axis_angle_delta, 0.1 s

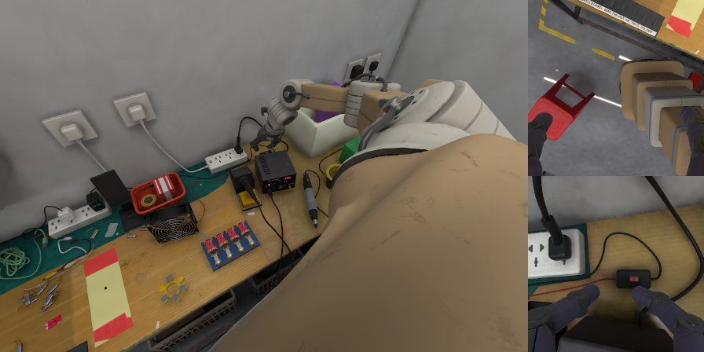R 434 -596 75, 38 -15 -91, -55 -83 -9, 32, tips 0 -25 146, 0 24 146. L 279 283 339, 0 0 -100, 0 -100 0, 126, tips 0 75 146, 0 -74 147. Base. Head -55 50. Camera 61 -65 687, 37 -53 -77, -82 -57 0

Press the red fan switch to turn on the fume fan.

right position: 0.3 -0.1 -0.7; rotation: 0.12 0.10 0.99 0.5; gripper: 3.2; index: 0.0 0.1 0.0
left position: 0.0 0.0 0.0
base: 0.0 0.0 0.0
